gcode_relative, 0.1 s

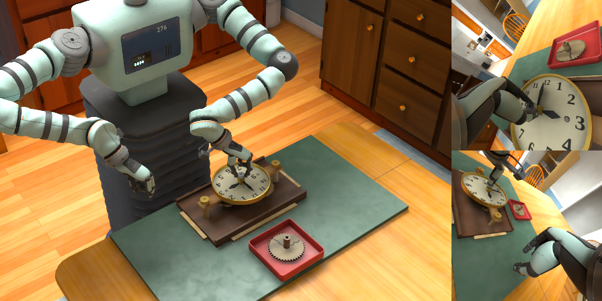R 374 -222 187, 0 1 -100, 87 50 0, 15, tips 13 20 105, 12 58 106, 5 36 62. L 415 68 124, 0 1 -100, -61 -79 0, 6, tips 13 -26 104, 13 -52 105, 6 -37 53. Base. Camera 1453 -682 1264, -64 43 -63, 58 81 -3

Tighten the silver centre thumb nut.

T1 G91 G1 X0.0 Y0.0 Z0.0 A0.0 B0.0 C0.0 S14.9
T2 G91 G1 X0.0 Y0.0 Z0.0 A0.1 B-0.1 C4.0 S0.0
T2 M100 (thumb) 0.3 6.5 2.0
T2 M100 (index) -1.0 -7.0 2.5
